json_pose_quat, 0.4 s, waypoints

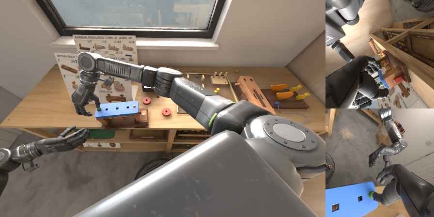R 469 134 158, 5 8 -100, -50 87 5, 33, tips 15 22 124, 24 70 126, 6 70 126, -10 40 66, -21 39 59. L 415 222 113, 70 -65 -31, 70 71 10, 59, tips 15 -10 124, 22 -84 125, 4 -84 125, -12 -85 122, -27 -86 109. Base. Head -27 55. Camera 63 -31 603, 49 -26 -83, -46 -89 1
{"right": {"position": [0.469, 0.134, 0.158], "rotation": [0.032, -0.256, 0.965, 0.033], "gripper": 0.033, "thumb": [0.015, 0.022, 0.124], "index": [0.024, 0.070, 0.126], "middle": [0.006, 0.070, 0.126], "ring": [-0.010, 0.040, 0.066], "little": [-0.021, 0.039, 0.059]}, "left": {"position": [0.415, 0.222, 0.113], "rotation": [0.559, 0.334, 0.736, -0.186], "gripper": 0.059, "thumb": [0.015, -0.010, 0.124], "index": [0.022, -0.084, 0.125], "middle": [0.004, -0.084, 0.125], "ring": [-0.012, -0.085, 0.122], "little": [-0.027, -0.086, 0.109]}, "base": [0.000, 0.000, 0.000], "head": [-0.475, 0.968]}

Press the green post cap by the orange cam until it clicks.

{"right": {"position": [0.473, 0.129, 0.161], "rotation": [0.029, -0.257, 0.965, 0.037], "gripper": 0.030, "thumb": [0.015, 0.025, 0.124], "index": [0.024, 0.071, 0.126], "middle": [0.006, 0.071, 0.126]}, "left": {"position": [0.416, 0.223, 0.113], "thumb": [0.015, -0.010, 0.125], "index": [0.021, -0.084, 0.125]}, "head": [-0.476, 0.967]}
